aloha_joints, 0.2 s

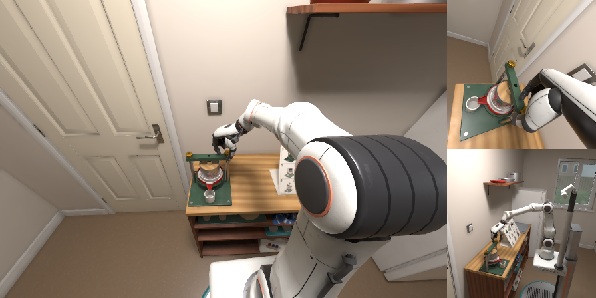R joints 2 2 111 24 54 -85, 584 96 253, 1 -1 -100, 68 73 0, 24, tips 25 36 176, 22 100 178, 9 62 105, -14 57 94, -30 55 85. Torso joints 519. Base. Camera 25 150 774, 75 -7 -65, -9 -100 0
[0.033, 0.043, 1.936, 0.411, 0.949, -1.490, 0.18, 0.025, 0.036, 0.176, 0.022, 0.100, 0.178, 0.009, 0.062, 0.105, -0.014, 0.057, 0.094, -0.030, 0.055, 0.085, 0.519, 0.000, 0.000, 0.000]

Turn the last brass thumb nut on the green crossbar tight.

[0.092, 0.053, 1.926, 0.410, 0.998, -1.556, 0.20, 0.022, 0.033, 0.177, 0.021, 0.100, 0.177, 0.009, 0.062, 0.105, -0.014, 0.057, 0.094, -0.030, 0.055, 0.085, 0.519, 0.000, 0.000, 0.000]
